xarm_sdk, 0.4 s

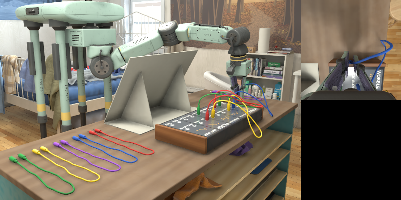R 821 240 84, 0 18 -98, 100 0 0, 12. Base. Camera 1339 -927 368, -64 73 -24, 76 65 0
arm.set_servo_cartesian([821.3, 239.9, 84.2, 180.0, -10.3, 89.9])
arm.set_gripper_position(81)
base.move(0.0, 0.0, 0.0)

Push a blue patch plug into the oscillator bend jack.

arm.set_servo_cartesian([821.6, 231.4, 87.2, 179.6, -9.9, 90.0])
arm.set_gripper_position(40)
base.move(-0.1, 0.2, 0.0)
